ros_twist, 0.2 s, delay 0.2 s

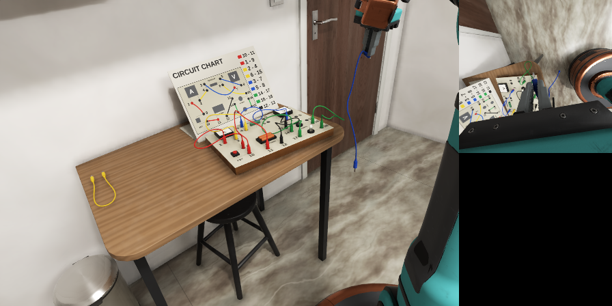R 617 -187 1052, 18 2 -98, -92 -35 -18, 10. Base. Camera -186 347 1298, 85 -7 -52, -17 -97 -15

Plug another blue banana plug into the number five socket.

twist: {linear: {x: 0.268, y: 0.002, z: -0.064}, angular: {x: 0.23, y: 0.12, z: 0.19}}
gripper: {position: 0.000}
cmd_vel: {linear: {x: 0.000, y: 0.000}, angular: {z: 0.00}}
